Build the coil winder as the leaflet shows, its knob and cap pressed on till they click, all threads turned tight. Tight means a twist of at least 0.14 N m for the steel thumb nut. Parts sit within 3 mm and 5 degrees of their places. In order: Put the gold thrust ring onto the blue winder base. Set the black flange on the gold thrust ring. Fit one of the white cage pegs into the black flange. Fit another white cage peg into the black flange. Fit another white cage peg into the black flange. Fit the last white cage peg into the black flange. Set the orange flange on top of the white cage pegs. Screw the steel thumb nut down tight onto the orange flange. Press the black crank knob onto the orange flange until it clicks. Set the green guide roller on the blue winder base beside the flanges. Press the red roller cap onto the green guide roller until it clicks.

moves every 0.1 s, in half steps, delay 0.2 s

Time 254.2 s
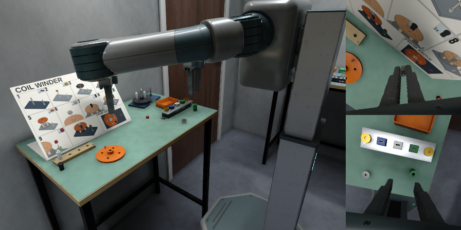C525 R523601527500600500559500581048e555543605 L430605490500600500484500599012e446531409

L559496633e491502632
L558496634
L554494636
L554494636
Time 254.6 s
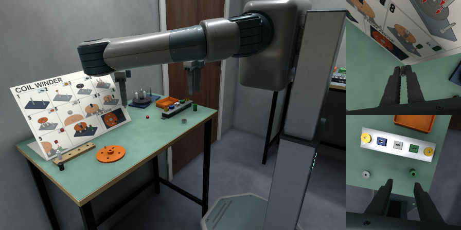C525 R523601527500600500559500581048e555543605 L439605509500600500484500599012e444532424

L551494636
L549496637
L549498637
L548508633
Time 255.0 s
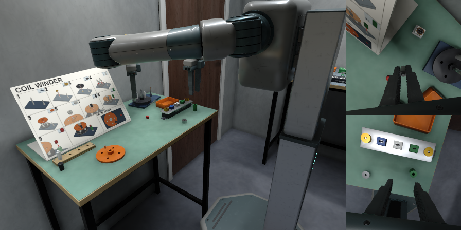C525 R523601527500600500559500581048e554543605 L448604535500600499484501599012e447532453

L545522622
L534540590
L520552555
L508542521
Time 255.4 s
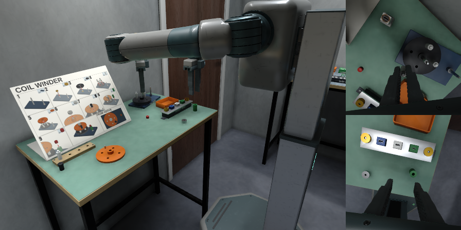C525 R523601528500600500559500581048e554543605 L456606557500600499484501599012e454534474

hold
hold
hold
hold
